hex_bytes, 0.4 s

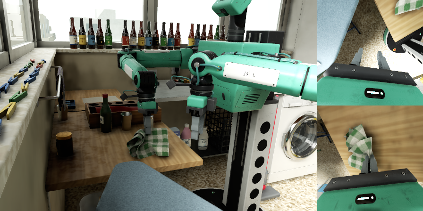R -33 381 929, 7 98 -21, -33 22 92, 3. L 127 285 693, -1 100 0, 42 0 91, 43. Camera 450, 1 28 96, 100 -3 0

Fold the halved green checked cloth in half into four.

8079DF89D8D07FA804F7C8008008008008008009B9
